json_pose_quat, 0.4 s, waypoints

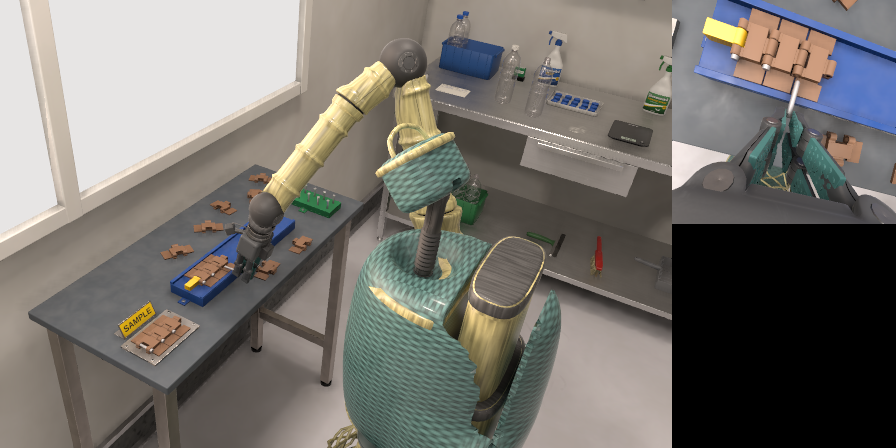R 527 21 55, 28 1 -96, 3 -100 0, 8. Base. Camera -268 1087 1100, 38 -75 -55, -86 -50 9
{"arm": {"position": [0.527, 0.021, 0.055], "rotation": [0.002, -0.989, -0.014, -0.144], "gripper": 0.008}, "base": [0.000, 0.000, 0.000]}

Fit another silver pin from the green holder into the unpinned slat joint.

{"arm": {"position": [0.525, 0.025, 0.051], "rotation": [0.003, -0.988, -0.010, -0.153], "gripper": 0.000}}
